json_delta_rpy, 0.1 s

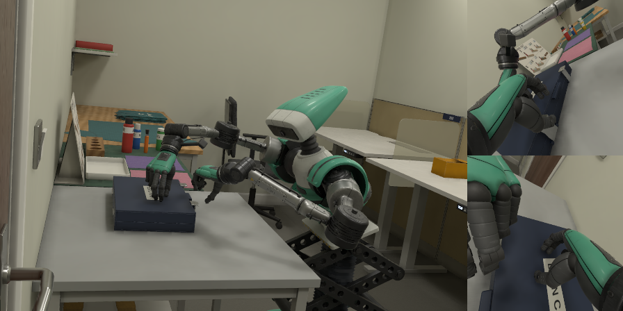R 679 114 80, 1 4 -100, 51 86 4, 44, tips 15 17 124, 24 76 125, 6 77 125, -10 40 66, -21 39 60. L 553 130 97, 20 -42 -89, -41 79 -46, 43, tips 15 -18 124, 23 -76 125, 6 -76 125, -10 -40 66, -21 -39 60. Base. Camera 917 1695 541, -27 -94 -19, -96 25 12

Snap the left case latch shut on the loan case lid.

{"right": {"position": {"x": -0.5, "y": -0.8, "z": -4.8}}, "left": {"position": {"x": 3.6, "y": 0.4, "z": -2.4}}}
